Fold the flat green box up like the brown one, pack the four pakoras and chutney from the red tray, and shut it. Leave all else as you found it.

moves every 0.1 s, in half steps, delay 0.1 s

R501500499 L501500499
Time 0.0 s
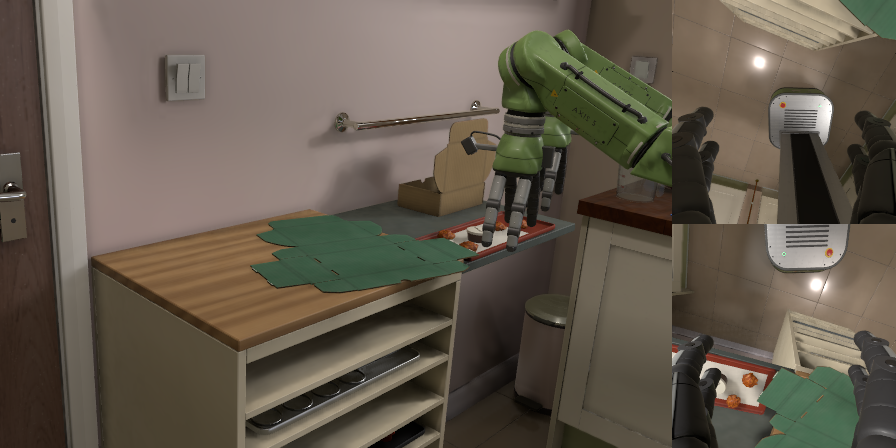C517 R598577572500600500456500410126t518426647i518574647m482574647r482426647e668542556 L569578514500600500544500590126t518574647i518426647m482426647r482574647e624542468

B500502499
B500506497
R501498499 L501498499 B500513494
B501520490
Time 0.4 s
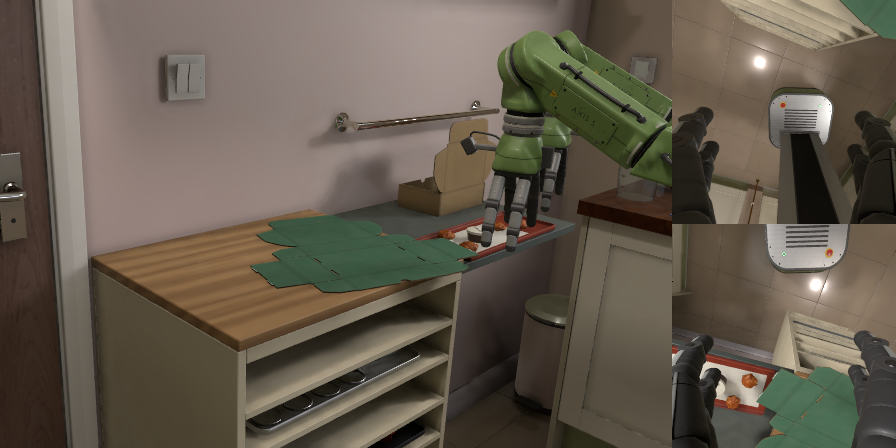C517 R598577572500600500455500410126t518426647i518574647m482574647r482426647e668542555 L569578514500600499545500590126t518574647i518426647m482426647r482574647e624542467

B501526487
B501531485
B501537482
B502542479
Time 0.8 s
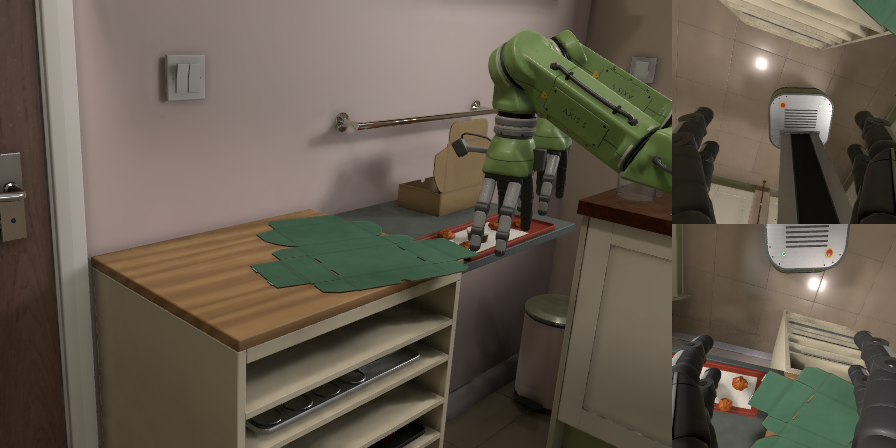C517 R595577563500600500452500412126t518426647i518574647m482574647r482426647e665542545 L564578507500600500548500588126t518574647i518426647m482426647r482574647e618542459

B502547477
B502551475
B502555473
B503558471
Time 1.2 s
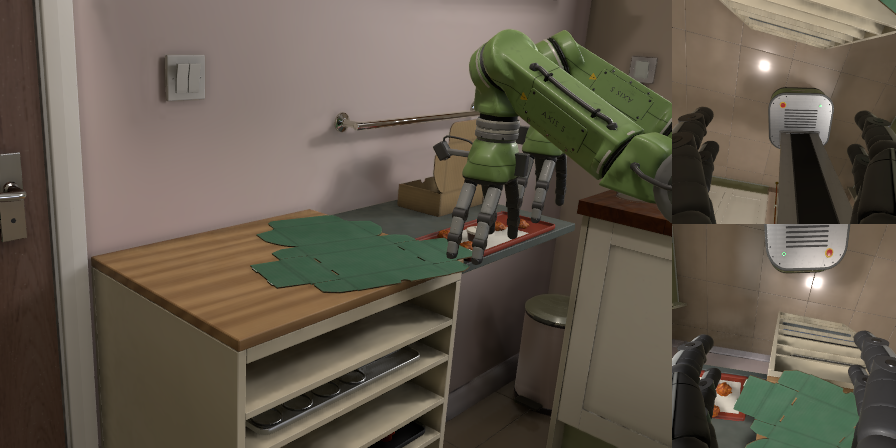C517 R590577550500600500446500416126t518426647i518574647m482574647r482426647e658542527 L554577496500600500554500584126t518574647i518426647m482426647r482574647e605542445

B503561470
B503563469
B503564468
B503565468
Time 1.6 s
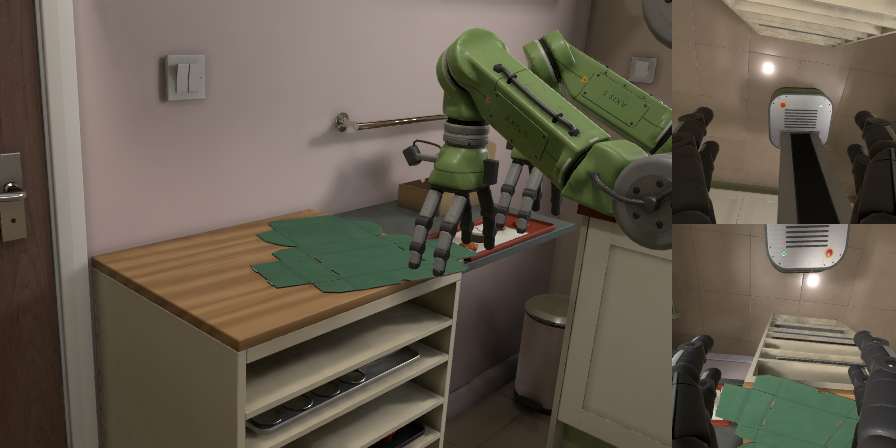C517 R581577533500600500438500422126t518426647i518574647m482574647r482426647e647542505 L540578483500600500562500578126t518574647i518426647m482426647r482574647e587542428

B503565468
B503566468
B503565468
B503562469
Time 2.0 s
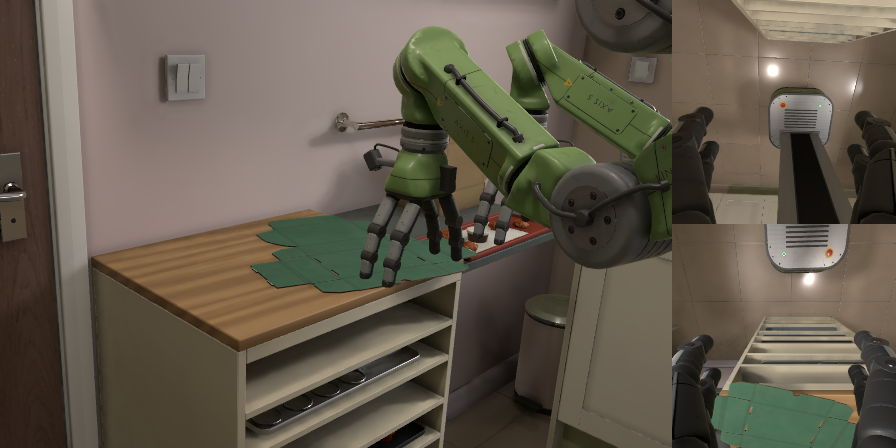C517 R570577516500600500431500428126t518426647i518574647m482574647r482426647e633542482 L525578470500600500569500572126t518574647i518426647m482426647r482574647e565542411

B503559471
B503557472
B502554473
B502549475
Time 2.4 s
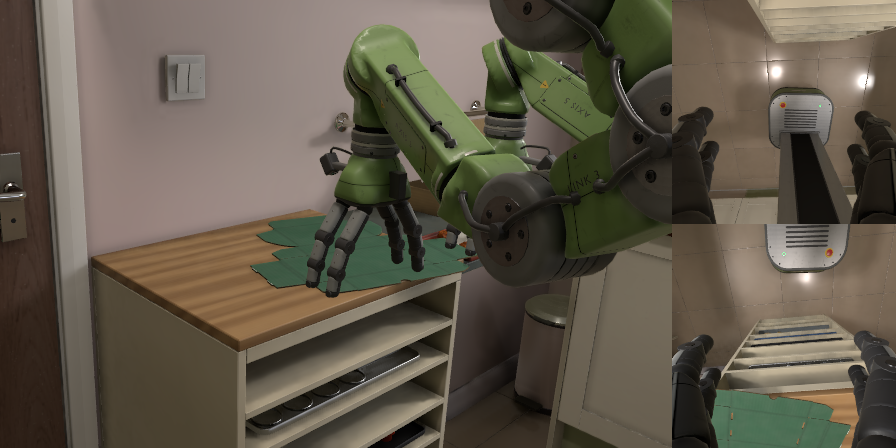C517 R558577502500600500424500434126t518426647i518574647m482574647r482426647e618542462 L509578460500600500576500565126t518574647i518426647m482426647r482574647e544542398

B502545478
B502540481
B501535483
B501529486
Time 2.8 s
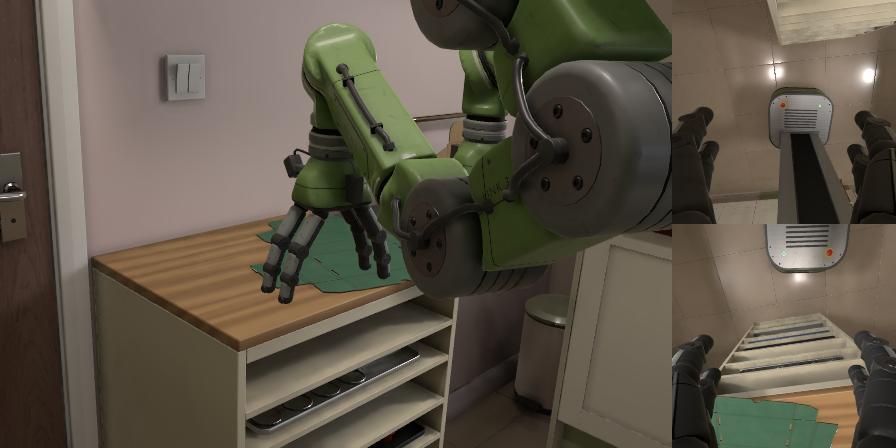C517 R549577492500600500420500440126t518426647i518574647m482574647r482426647e606542448 L497578454500600500580500560126t518574647i518426647m482426647r482574647e528542389

B500523489
B500516492
B500510495
hold
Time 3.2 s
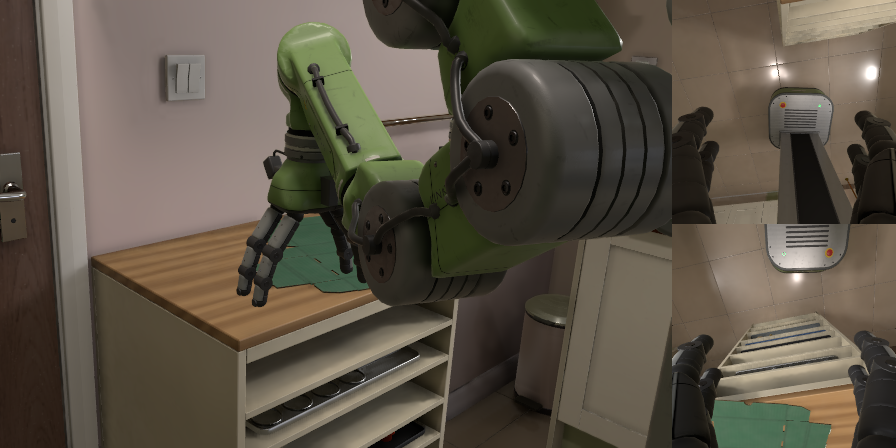C517 R545577488500600500419500442126t518426647i518574647m482574647r482426647e599542441 L492578451500600500582500558126t518574647i518426647m482426647r482574647e519542384

hold
hold
R503500500
R503500503501498499500
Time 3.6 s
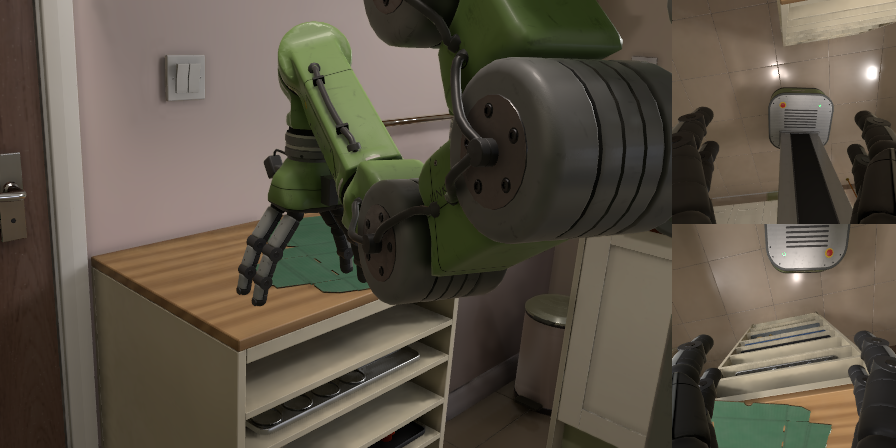C517 R545577488500600500418500442126t518426647i518574647m482574647r482426647e598542440 L492578451500600500582500558126t518574647i518426647m482426647r482574647e518542384

R507502510506498497500
R512504520510496496500
R519506529514492491500
R526508539517490488500
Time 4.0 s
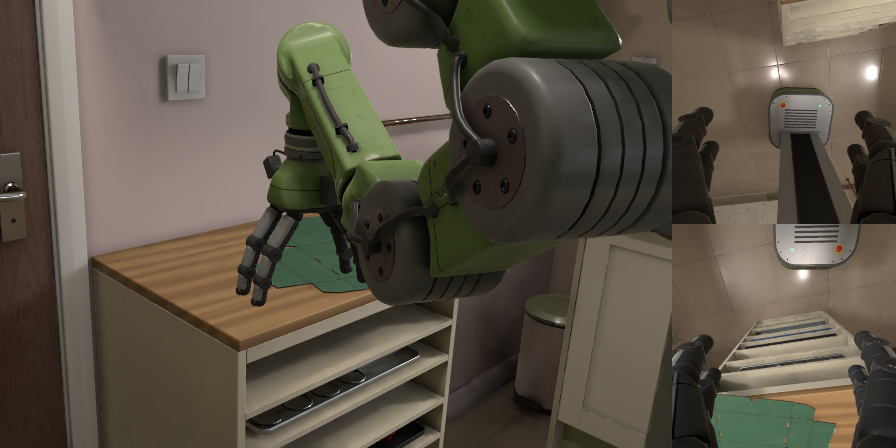C517 R548578493504600506421507439126t518426647i518574647m482574647r482426647e598543440 L492578451500600500582500558126t518574647i518426647m482426647r482574647e518542384

R531506549519488485500
R534504557522486482500
R538502564526484481500e500508500
R541498570529482478500
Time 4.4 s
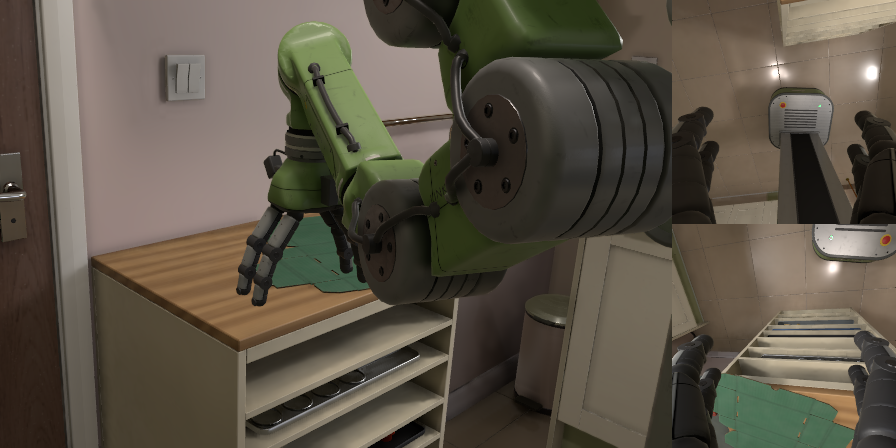C517 R554579504513597520428523435126t518426647i518574647m482574647r482426647e598545441 L492578451500600500582500558126t518574647i518426647m482426647r482574647e518542384

R544492575532480472500
R546484582533478468500
R547476587535476467500
R545468589536474462500
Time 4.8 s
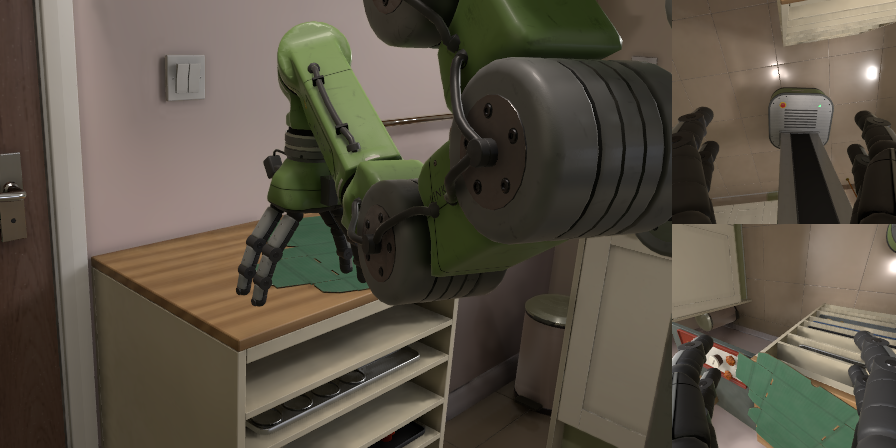C517 R566576524529583547450556434126t518426647i518574647m482574647r482426647e597549441 L492578451500600500582500558126t518574647i518426647m482426647r482574647e518542384

R542458589537472458500
R538448588537470452500
R530440584538470448500
R519432582538468445500
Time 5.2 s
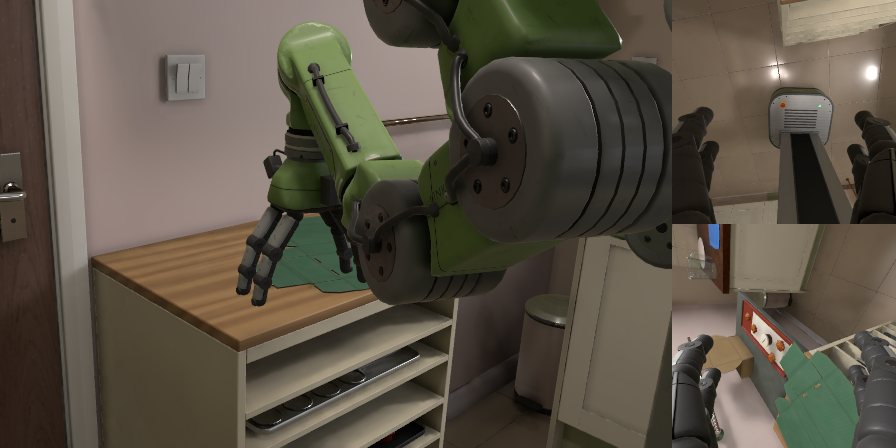C517 R574567542540559570483580443126t518426647i518574647m482574647r482426647e597551442 L492578451500600500582500558126t518574647i518426647m482426647r482574647e518542384

R508428576537466441500e500522503
R496424568537466438500e500528503 Le500500500
R483424558535466434500e500526503
R469426550532466431500e500522503 Le500498500
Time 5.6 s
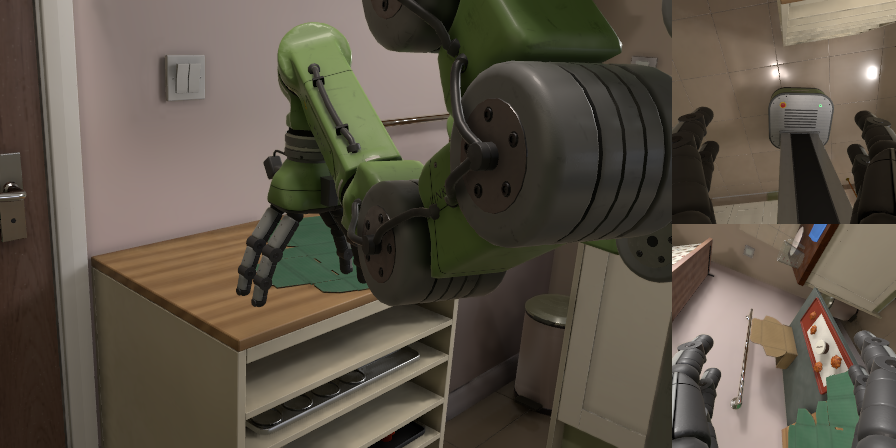C517 R574550559538520590533588467126t518426647i518574647m482574647r482426647e596556443 L492578451500600500582500558126t518574647i518426647m482426647r482574647e518542384

R453432541532464428500e500522503
R439440533532464426500e500522503
R426452523529464423500e499522504 Le499500501
R415464513528466422500e499518507
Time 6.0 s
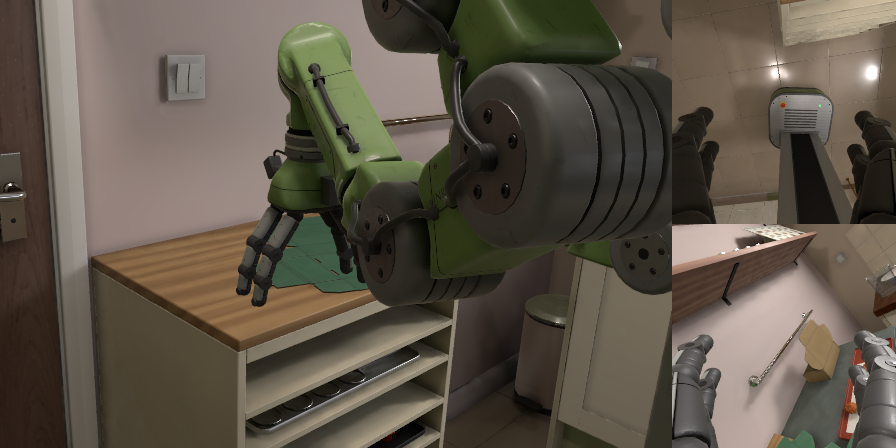C517 R560534569510481598584554502126t518426647i518574647m482574647r482426647e596562445 L492578451500600500582500558126t518574647i518426647m482426647r482574647e518542384

R407474502529466417500e497518509 Le500498500
R398484494530466413500e496516510
R392488486533468410500e493514516 Le500498500
R391498479537470406500
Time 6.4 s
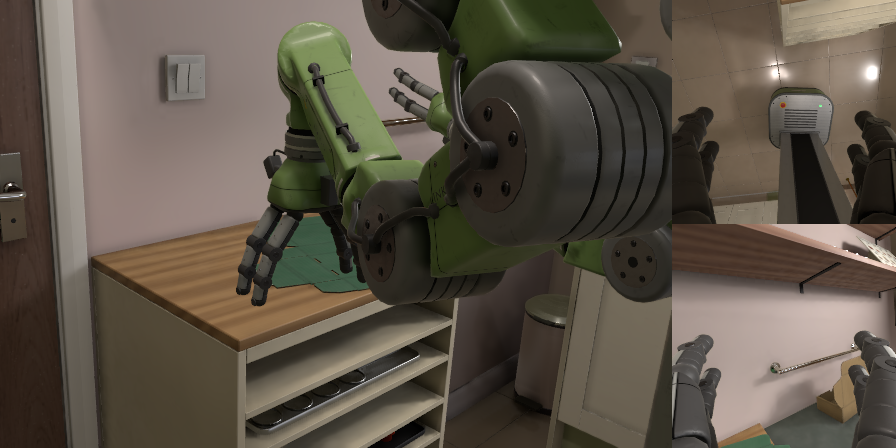C517 R540530570475468591596499526126t518426647i518574647m482574647r482426647e595564447 L492578451500600500582500558126t518574647i518426647m482426647r482574647e518542384

R393504473543474403500
R399514470546476400500
R409522471548478400500
R424532475551480400500
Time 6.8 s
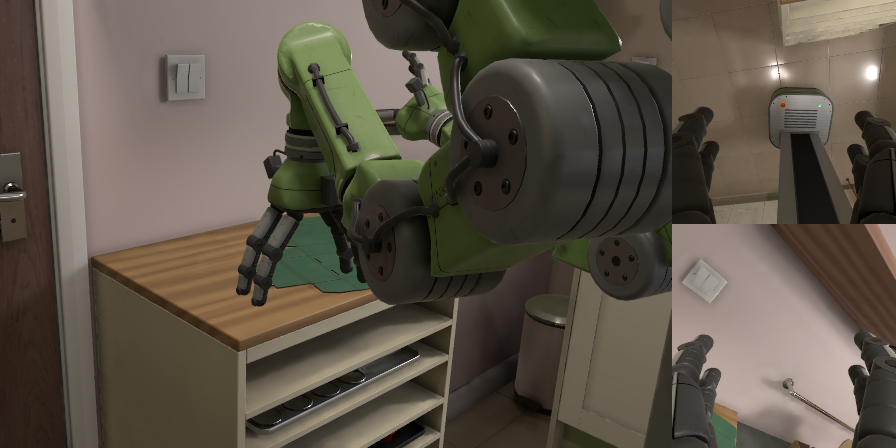C517 R516532564438475574563427529126t518426647i518574647m482574647r482426647e593566451 L492578451500600500582500558126t518574647i518426647m482426647r482574647e518542384

R440540479551480400500
R457548487550482404500e482498533
R476550496547484407500e481500534 Le499502501
R493552504543484411500e484494532
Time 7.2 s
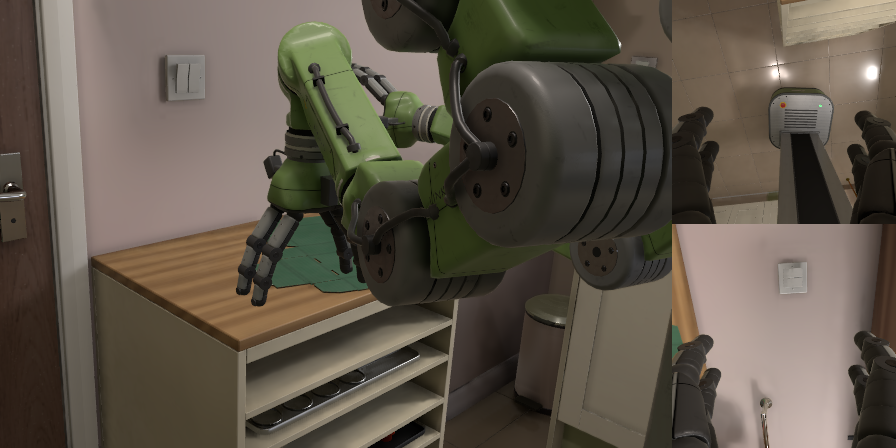C517 R504543561420504560493400498126t518426647i518574647m482574647r482426647e589565458 L492578451500600500582500558126t518574647i518426647m482426647r482574647e518542384

R509550508539486416500e484492532 Le500496500
R522548512533488421500e486492526
R530542515531488427500e485490527
R539538517525488430500e488490524
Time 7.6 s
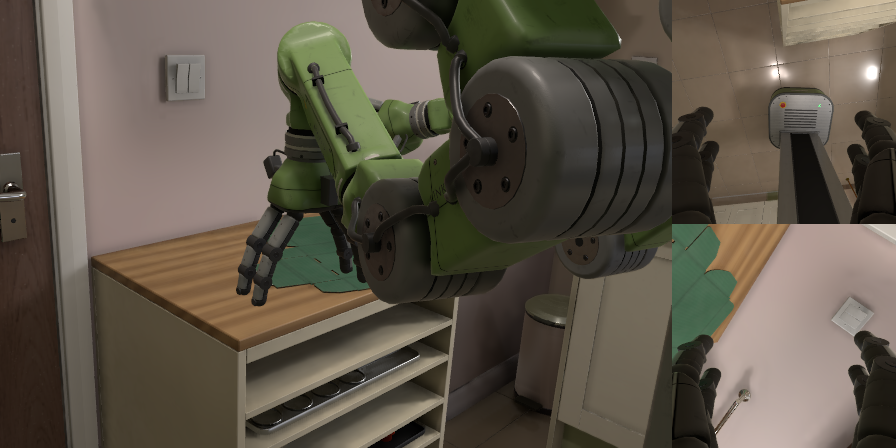C517 R507555563427536558439427469126t518426647i518574647m482574647r482426647e586564464 L492578451500600500582500558126t518574647i518426647m482426647r482574647e518541384

R544530517521490437500e486492523
R546522516518492443500e488492522
R544518514513494449500e489492517
R543510513510496454500e489494517 Le499498501
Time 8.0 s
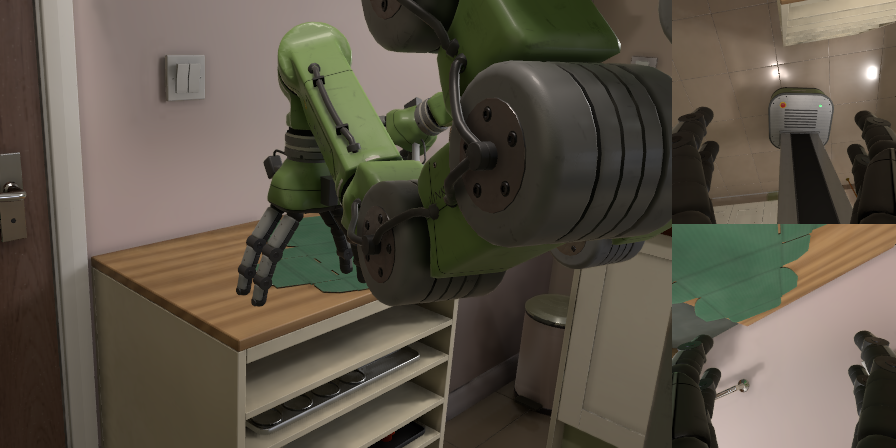C517 R517562568444557561417468454126t518426647i518574647m482574647r482426647e584563469 L492578451500600500582500558126t518574647i518426647m482426647r482574647e518542384

R540508510509496462500
R534502508506496470500
R528502505504498476500
R520500502502500483500
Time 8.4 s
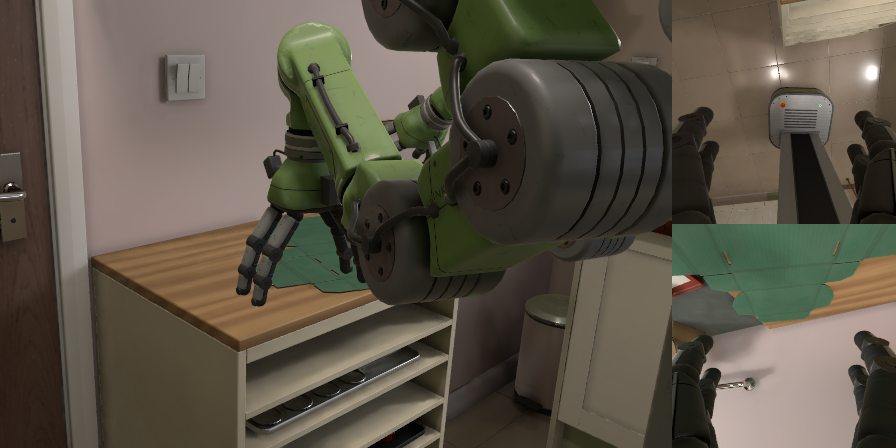C517 R526564570460567563413495450126t518426647i518574647m482574647r482426647e582561472 L492578451500600500582500558126t518574647i518426647m482426647r482574647e518542384

R511500500503500489500
hold
R501498499
hold
hold
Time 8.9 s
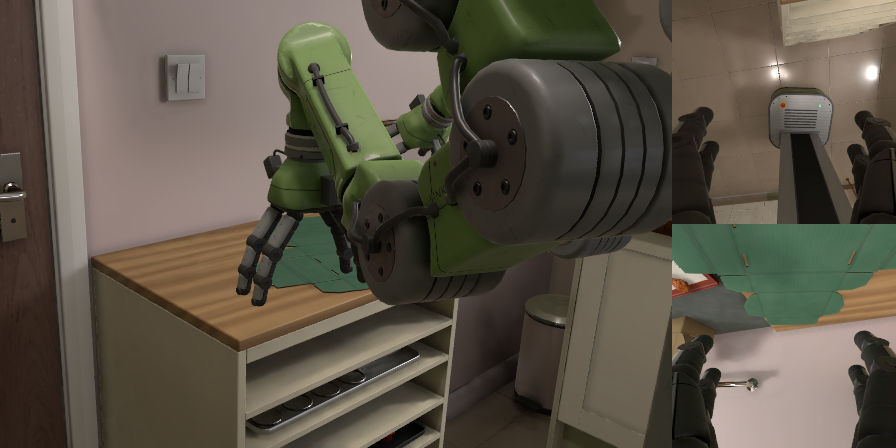C517 R527564571464568564413500450126t518426647i518574647m482574647r482426647e582561472 L492578451500600500582500558126t518574647i518426647m482426647r482574647e518542384

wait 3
R501498496
hold
R501496496
hold
R500498497
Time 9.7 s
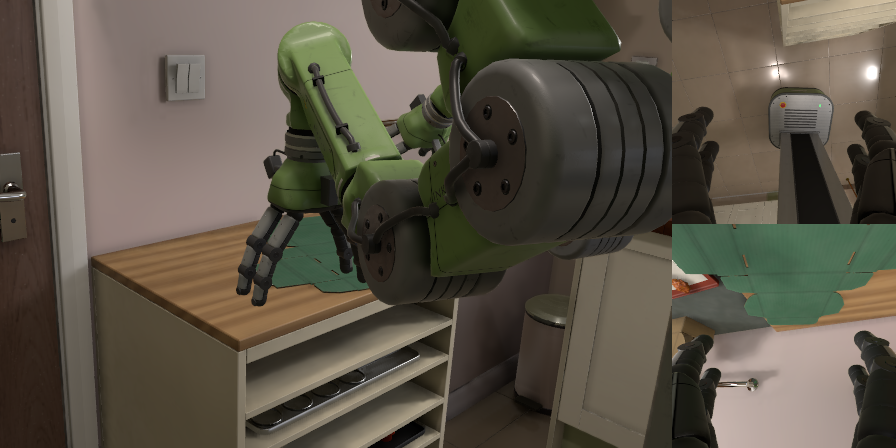C517 R528564570464568564413500450126t518426647i518574647m482574647r482426647e582561472 L492578451500600500582500558126t518574647i518426647m482426647r482574647e518542384

hold
L497500497
L489502497499498504500
L476504496499494510500
L464506494498492514500
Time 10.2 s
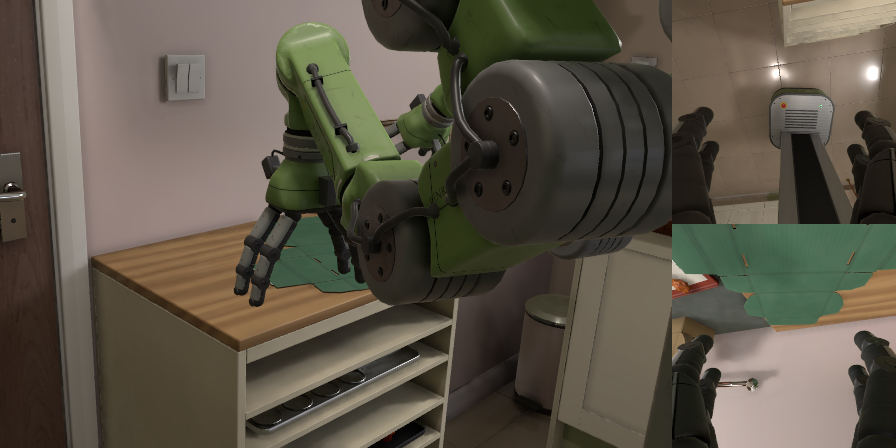C517 R527564570464568564413500450126t518426647i518574647m482574647r482426647e582561472 L491578451499600499581501558126t518574647i518426647m482426647r482574647e518542384

L453508491499490518500e500504500
L442508492499488521500
L432508490499486527500
L422506489499484533500e497514506
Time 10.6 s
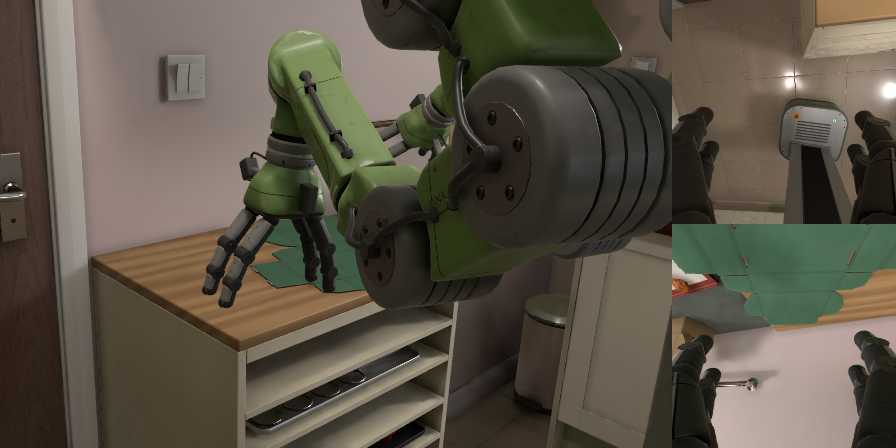C517 R527564570464568564413500450126t518426647i518574647m482574647r482426647e582561472 L480580450486599498576512564126t518574647i518426647m482426647r482574647e518543385

L412502491499484535500e499508504
Re499498501 L405498490502482538500e496514507
Re500496500 L396492490504482542500e496520507
Re500494500 L391484490505482547500e493518507
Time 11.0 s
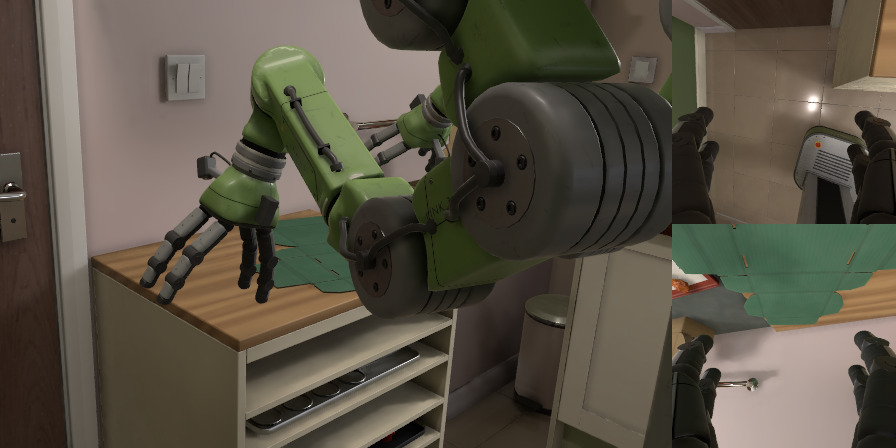C517 R527564570464568563413500450126t518426647i518574647m482574647r482426647e582561472 L460580449463593495562529573126t518574647i518426647m482426647r482574647e517546386

Re500494500 L388476493508484549500e493520507
Re500496500 L388468496514486552500e494522506
Re496510510 L388460499517488555500e493520504
Re497504506 L393452503517490555500e490520507
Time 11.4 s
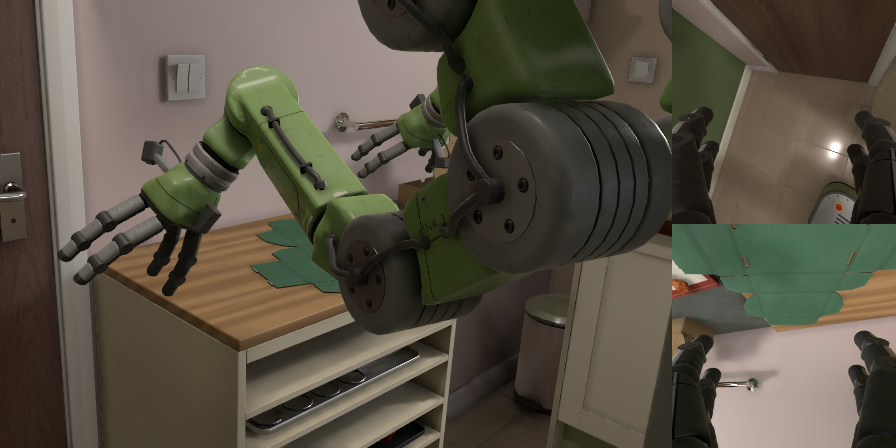C517 R527564570464568563413500450126t518426647i518574647m482574647r482426647e582560471 L435575448434575494539542582126t518574647i518426647m482426647r482574647e515550388

L396444508520494555500
L403440512523500555500
Re500498500 L411436518525506555500e490520504
Re500496500 L423434526527512553500e489516506
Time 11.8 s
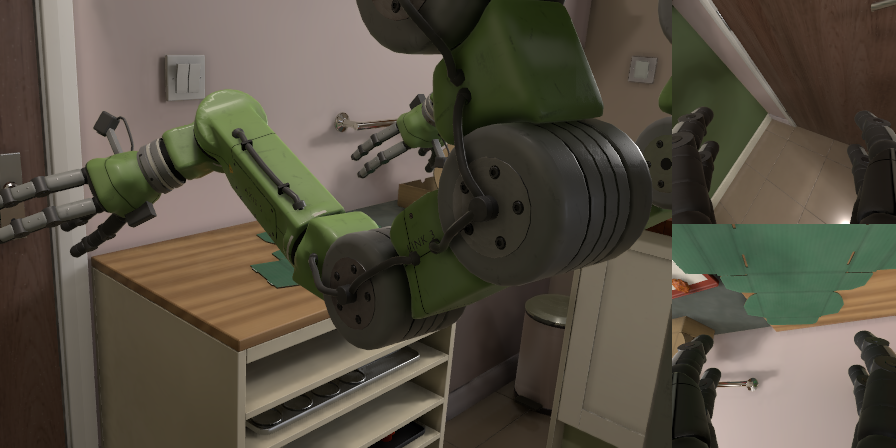C517 R527564570464568564413500450126t518426647i518574647m482574647r482426647e582560472 L411563450411545498519540590126t518574647i518426647m482426647r482574647e512555391

L436434533527518550500
L446438537525524546500
L456444544525530540500
L469452547524534536500
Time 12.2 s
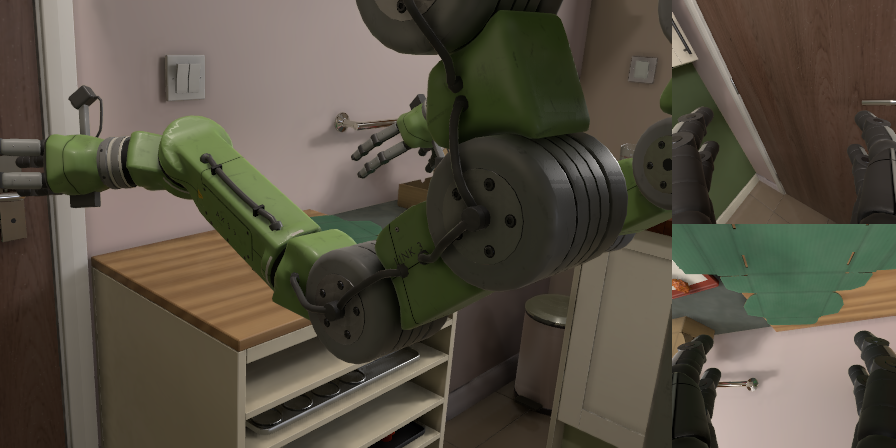C517 R527564570464568564413500450126t518426647i518574647m482574647r482426647e582560471 L396549458402510515517528595126t518574647i518426647m482426647r482574647e509558393

L480460550522538532500
L490468551519542526500e480510506
Re496508510 L500480552515546519500
L507494551510548512500
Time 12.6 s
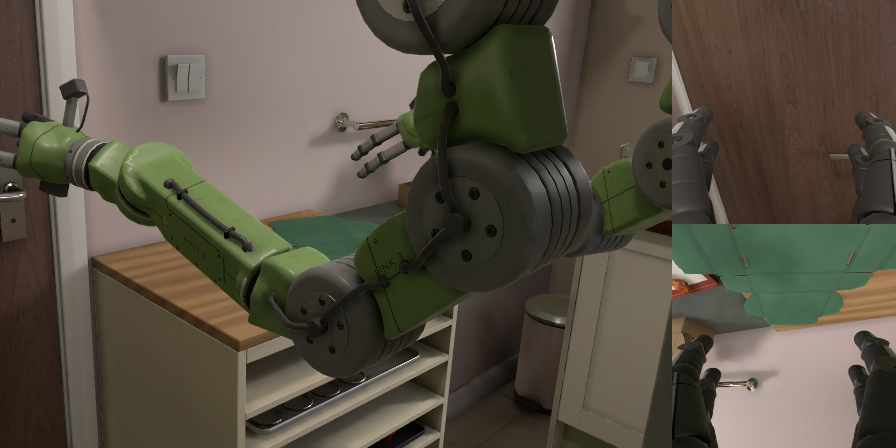C517 R527564570464568564413500450126t518426647i518574647m482574647r482426647e582560471 L391539470410483540537518591126t518574647i518426647m482426647r482574647e505562394

L514504546509548508500
Re499498501 L518514542506548503500e477510503
L522522538501546499500
L525530532497544494500
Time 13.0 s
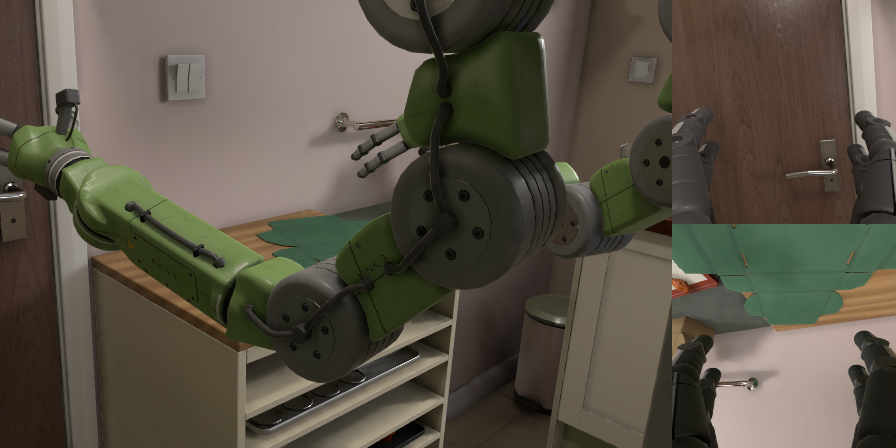C517 R527564570464568564413500450126t518426647i518574647m482574647r482426647e582560472 L394540481430475567565515574126t518574647i518426647m482426647r482574647e500564395

L527536523494542492500
L527540518491538489500
L527542512490536488500
L527544506490532488500
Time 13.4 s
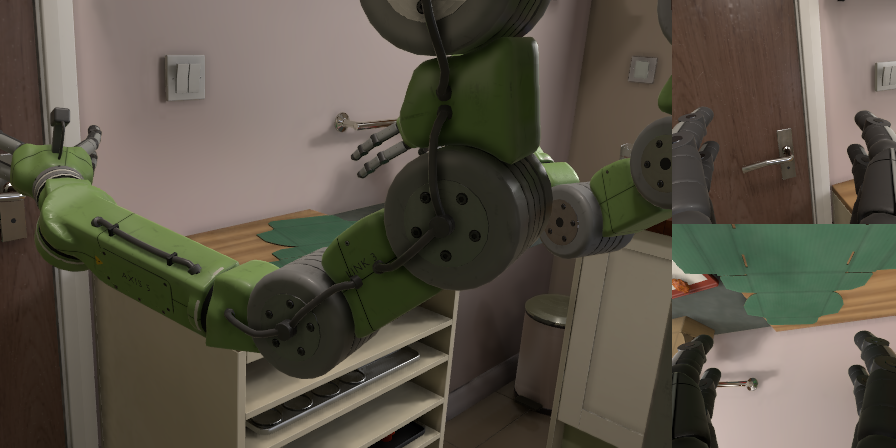C517 R527564570464568564413500450126t518426647i518574647m482574647r482426647e582560471 L400548488452481586585513550126t518574647i518426647m482426647r482574647e496562395

L526544502488528486500
L521540498488524486500
L521536495487522488500
L518534492488518489500
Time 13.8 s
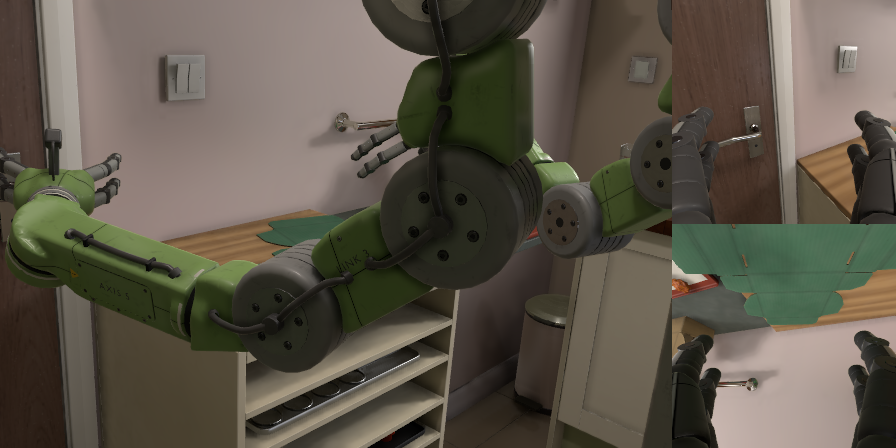C517 R527564570464568564413500450126t518426647i518574647m482574647r482426647e582560471 L405558489470492595595507530126t518574647i518426647m482426647r482574647e493561395

L515528493490514490500
L514522494493512493500
L510514496494508494500
L507510496496506496500
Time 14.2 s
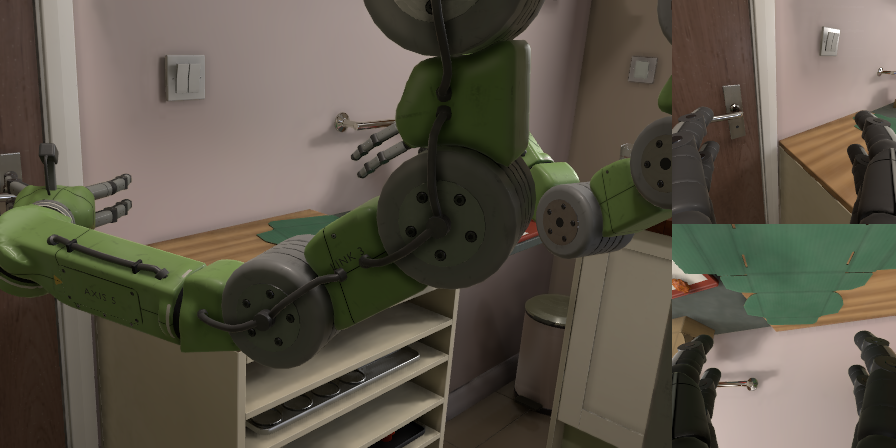C517 R527564570464568564413500450126t518426647i518574647m482574647r482426647e582560471 L409565488481501598598502519126t518574647i518426647m482426647r482574647e491560394

L506504497
hold
hold
L501498499
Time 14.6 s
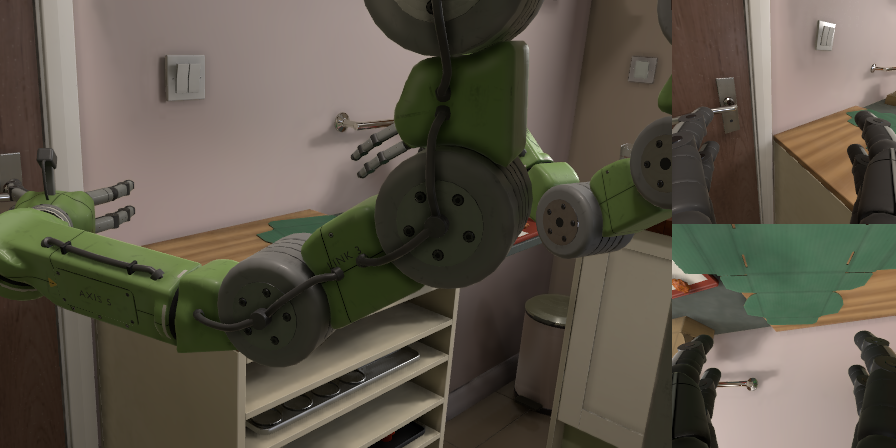C517 R527564570464568564413500450126t518426647i518574647m482574647r482426647e582560471 L409566487484503599599500516126t518574647i518426647m482426647r482574647e491560394

hold
hold
hold
L503496497
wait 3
R501502499 L501500499
R501510499e499510501 L501510499e499510501
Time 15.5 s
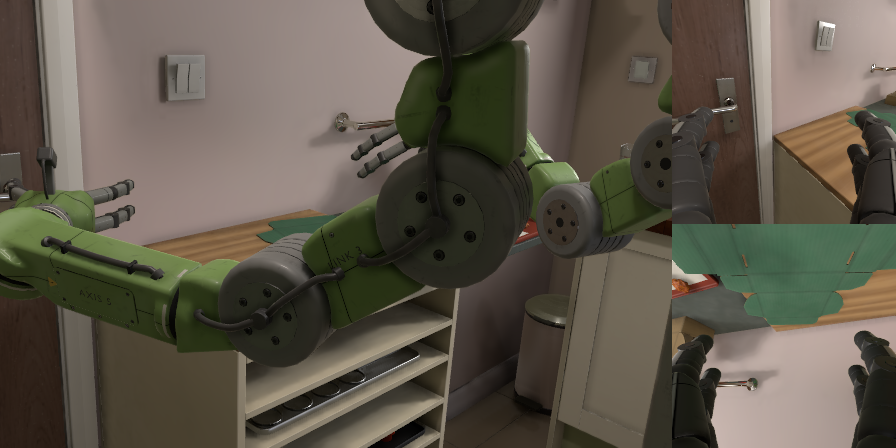C517 R527564570464568564413500450126t518426647i518574647m482574647r482426647e582560471 L410566487484503599599500516126t518574647i518426647m482426647r482574647e491560394

R501522499e499522504 L503522500e499524501
R503532500e499534504 L503534500e500536500
R503542500e500542500 L501542499e499542501
R501552499e501546499 L501552499e499544501
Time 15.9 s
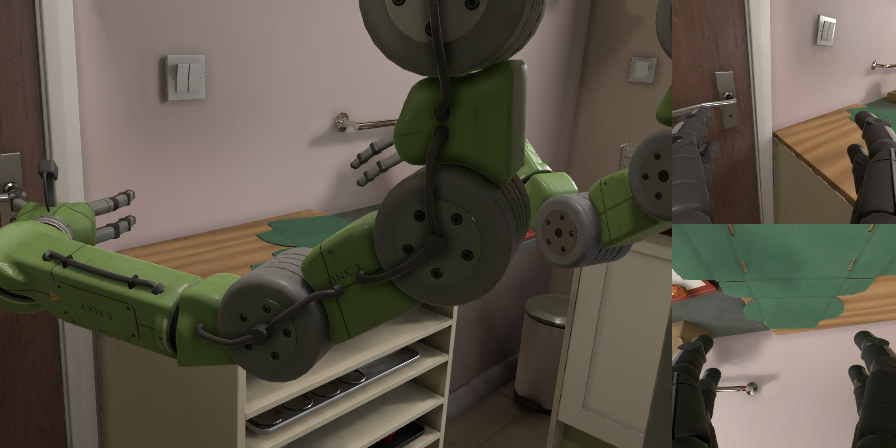C517 R527570570464568564413500450126t518426647i518574647m482574647r482426647e582567471 L410572487484503599599500516126t518574647i518426647m482426647r482574647e491567394

R501548499e500544500 L501546499e499542501
R501540499e499540501 L501538499e499542501
R503538497e499540501 L503536497e499542501
R503538497e499540501 L503538497e499540501
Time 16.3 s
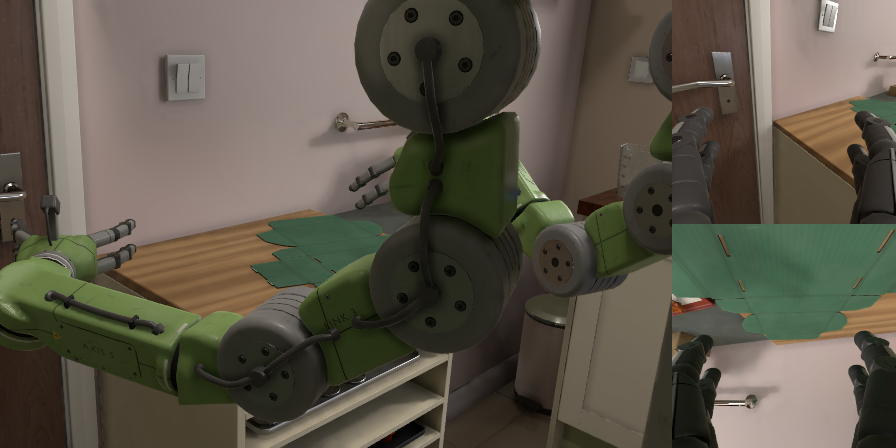C517 R527580570464568564413500450126t518426647i518574647m482574647r482426647e582575471 L410582487484503599599500516126t518574647i518426647m482426647r482574647e490574394

R503538500e497540503 L501540499e499540501
R501538501e499540504 L503540500e499540501
R501540499e499540501 L503538500e499540501
R501540499e499540501 L501538499e499540501
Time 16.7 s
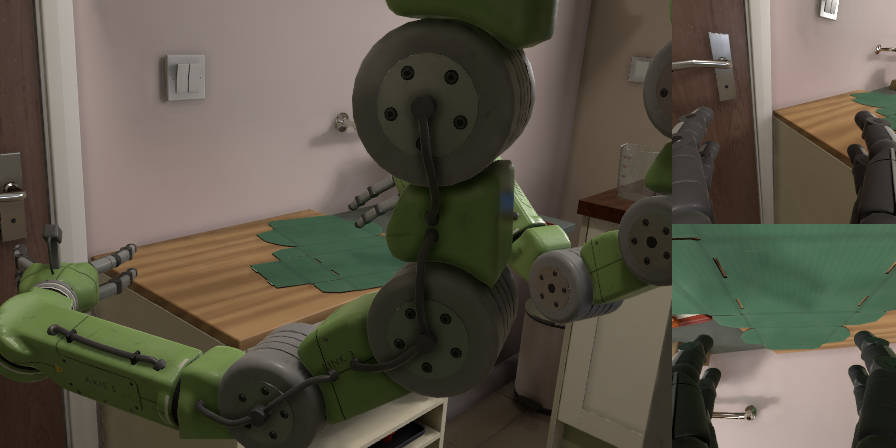C517 R527589570464568564413500450126t518426647i518574647m482574647r482426647e582584471 L410591487484503599599500516126t518574647i518426647m482426647r482574647e491583394

R501540499e499540501 L501538499e499540501
R501538499e499540501 L501538499e499540501
R503538497e499540501 L501538499e499540501
R501534499e499538504 L501534499e499540501
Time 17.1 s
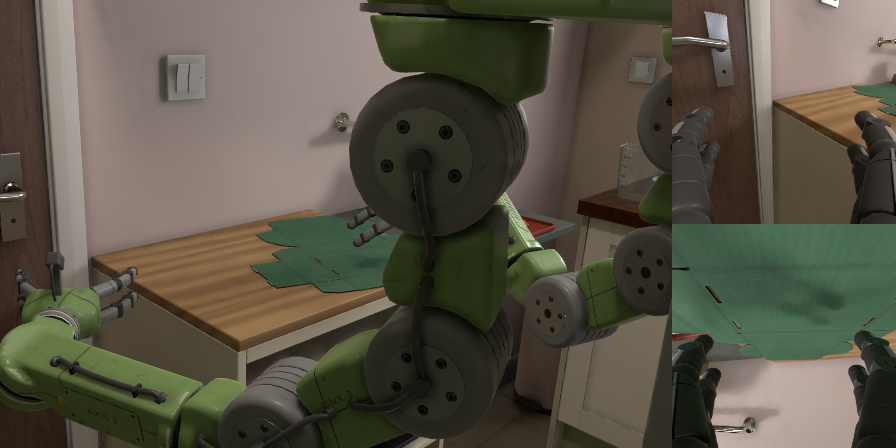C517 R527599570464568564413500450126t518426647i518574647m482574647r482426647e582595471 L410601487484503599599500516126t518574647i518426647m482426647r482574647e491594394

R501524499e496534507 L501524499e500536500
R501512499e497520506 L503512500e500522500
L503502500
hold
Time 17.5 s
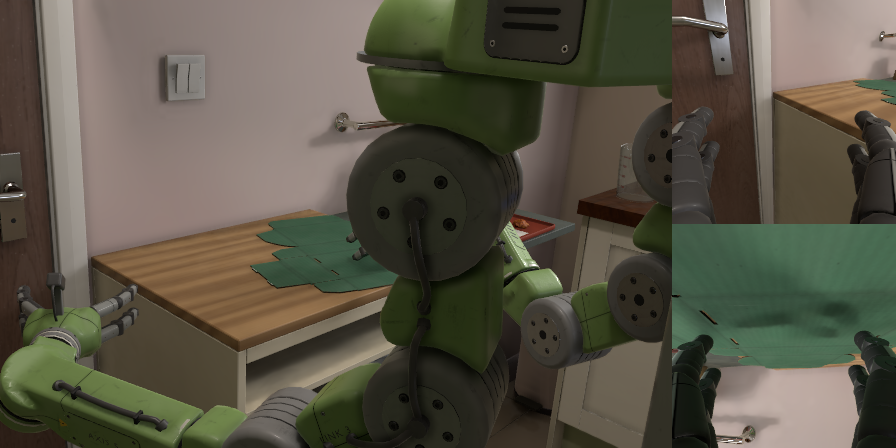C517 R527603570464568564413500450126t518426647i518574647m482574647r482426647e582600472 L410605487484503599599500516126t518574647i518426647m482426647r482574647e491599394

hold
hold
hold
Rt500498499i500502499m500502499r500498499
Rt500490495i500510495m500510495r500490495 L501498499
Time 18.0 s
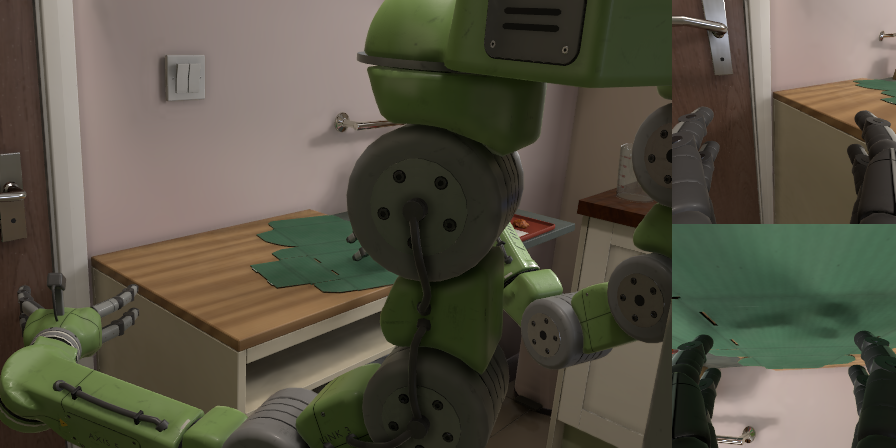C517 R527603570464568564413500450126t518426647i518574647m482574647r482426647e582600472 L410605487484503599599500516126t518574647i518426647m482426647r482574647e491599394

Rt500481488i500520489m500520489r500480489
Rt500477483i500525484m500525484r500475484
Rt500482485i500520486m500520486r500480486
hold
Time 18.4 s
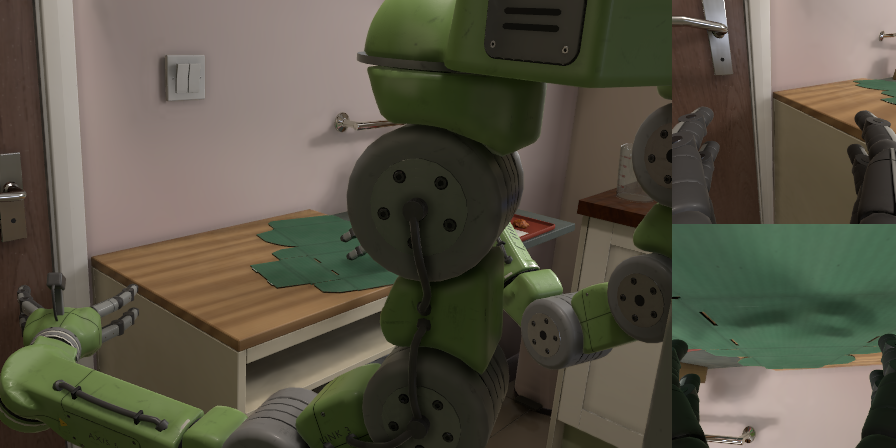C517 R527603570464568564413500450126t518405633i518594635m482594635r482406635e582600472 L410605487484503599599500516126t518574647i518426647m482426647r482574647e491599394

hold
hold
R503500500
R503514503
R504530504
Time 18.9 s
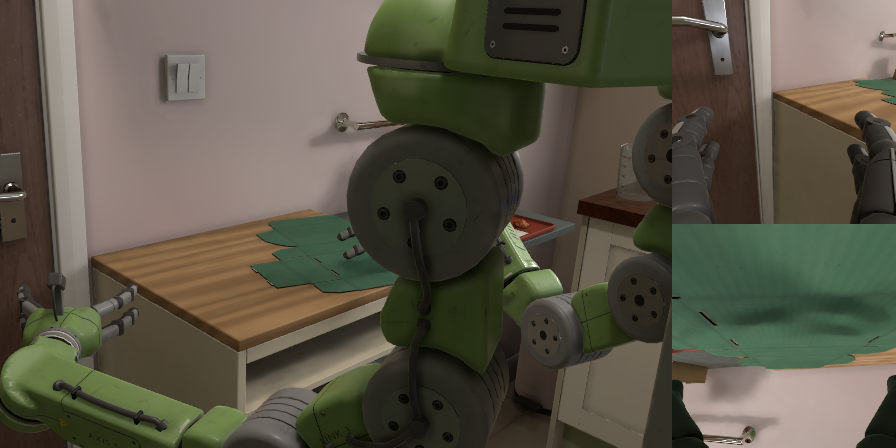C517 R527604570464568564413500450126t518399627i518602629m482602629r482398629e582600472 L410605487484503599599500516126t518574647i518426647m482426647r482574647e491599394

R506536503
R503532500
R501526499
R501524499
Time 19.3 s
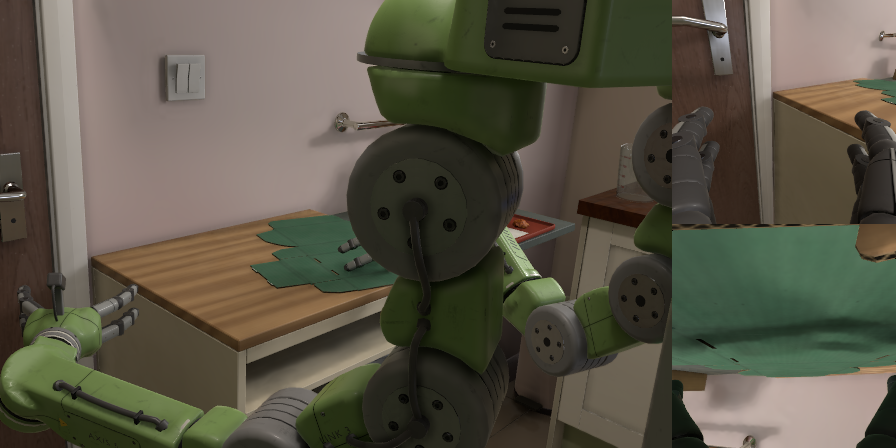C517 R528610571464568564413500451126t518399627i518602628m482602629r482398629e583602470 L410605487484503599599500516126t518574647i518426647m482426647r482574647e491599394

R501524499
R501524499
hold
Rt503501501i500499501
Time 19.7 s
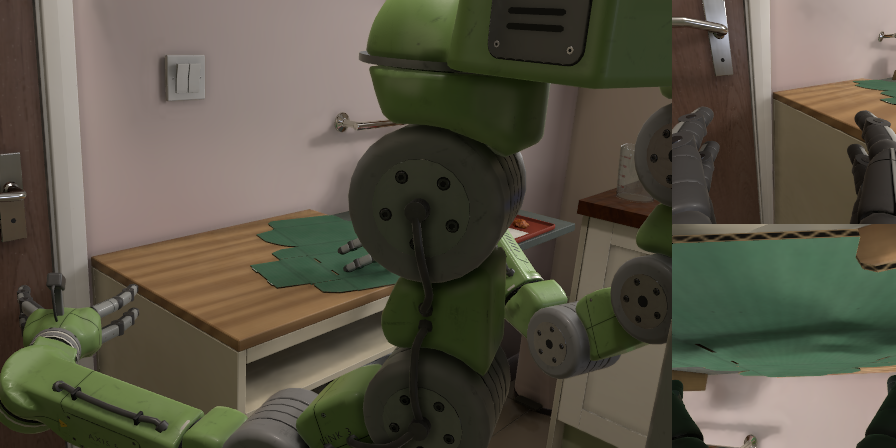C517 R528611571463567564413499451126t516399627i518603628m482602629r482398629e583602470 L410605487484503599599500516126t518574647i518426647m482426647r482574647e490599394

R498524496t503501500
R491524483499494499500t504501500
R479524467499488499500i500498501
R468524453500482497500
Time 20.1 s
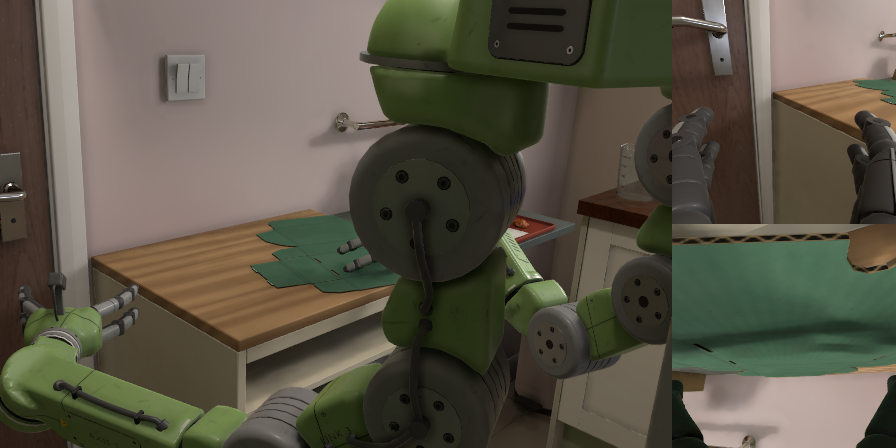C517 R526610569461568563414499448126t517399627i518599631m482602629r482398629e583602469 L410605487484503599599500516126t518574647i518426647m482426647r482574647e490599395

R459526444500478497500i500503498
R452526443500476497500t504501501i500503498
R448526439498476496500i500504497
R442528436498474496500i500505496
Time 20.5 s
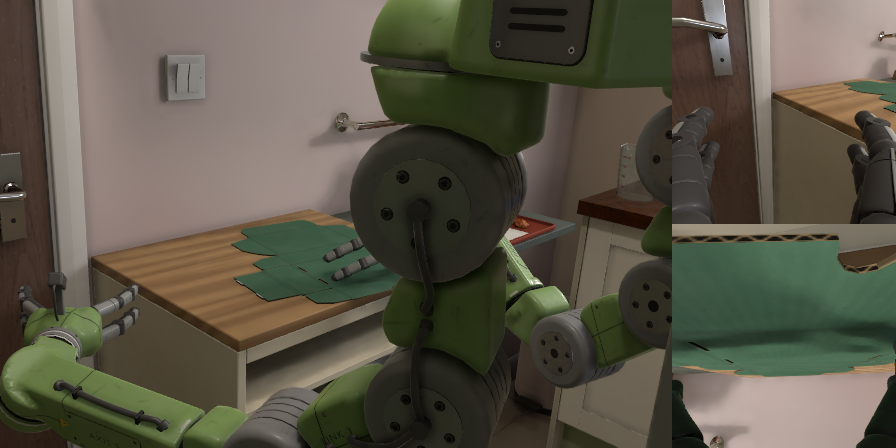C517 R518610559454567557422499438126t519398627i518599631m482602629r482398629e583603466 L410605487484503599599500516126t518574647i518426647m482426647r482574647e490599394

R439528434500472497500i500506495
R436528431500470497500t502502501i500507494
R433528431500470497500
R433528431501470499500i500508493
